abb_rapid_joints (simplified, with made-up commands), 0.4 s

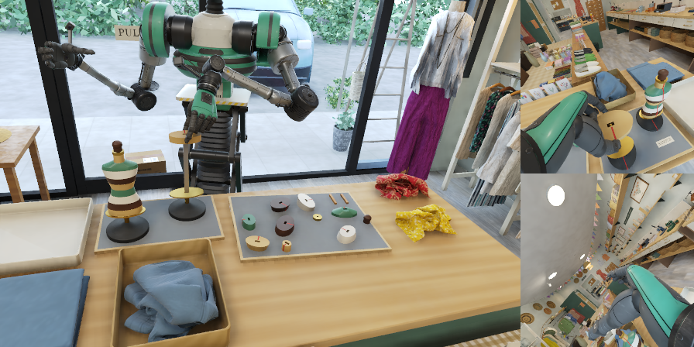R joints -13 13 47 132 99 -49 35, 383 -351 476, 54 83 17, 80 -56 22, 96, tips 15 -12 123, 21 106 124, 4 106 125, -13 107 122, -28 104 102. L joints 49 28 -56 119 23 -92 92, 468 -1 281, 14 -39 -91, -94 -33 -1, 35, tips 15 -11 125, 15 -77 125, 6 -45 63, -10 -42 57, -22 -42 51. Torso joints 391. Base. Camera 1429 239 697, -88 -2 -48, -6 100 7
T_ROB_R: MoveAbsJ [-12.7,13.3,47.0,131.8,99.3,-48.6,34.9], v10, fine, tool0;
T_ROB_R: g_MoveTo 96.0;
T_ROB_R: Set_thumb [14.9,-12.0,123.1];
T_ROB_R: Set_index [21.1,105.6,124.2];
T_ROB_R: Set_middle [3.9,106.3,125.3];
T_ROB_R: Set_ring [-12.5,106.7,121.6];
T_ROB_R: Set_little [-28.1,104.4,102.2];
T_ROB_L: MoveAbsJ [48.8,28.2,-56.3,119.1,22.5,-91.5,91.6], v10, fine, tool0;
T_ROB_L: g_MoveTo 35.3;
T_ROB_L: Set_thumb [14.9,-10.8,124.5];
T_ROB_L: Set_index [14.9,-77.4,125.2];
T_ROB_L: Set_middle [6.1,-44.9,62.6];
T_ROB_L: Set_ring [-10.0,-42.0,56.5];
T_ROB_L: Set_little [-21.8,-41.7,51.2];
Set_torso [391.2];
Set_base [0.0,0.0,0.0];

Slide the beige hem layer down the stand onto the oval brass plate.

T_ROB_R: MoveAbsJ [-12.7,13.2,46.9,131.7,99.3,-48.6,34.7], v10, fine, tool0;
T_ROB_L: MoveAbsJ [43.7,30.1,-60.9,116.1,16.6,-83.3,93.9], v200, fine, tool0;
T_ROB_L: g_MoveTo 19.9;
T_ROB_L: Set_thumb [16.0,-29.7,122.5];
T_ROB_L: Set_index [16.7,-59.8,122.3];
T_ROB_L: Set_middle [6.1,-44.9,62.5];
T_ROB_L: Set_ring [-10.5,-41.5,56.7];
T_ROB_L: Set_little [-21.1,-40.9,51.8];
Set_torso [392.3];
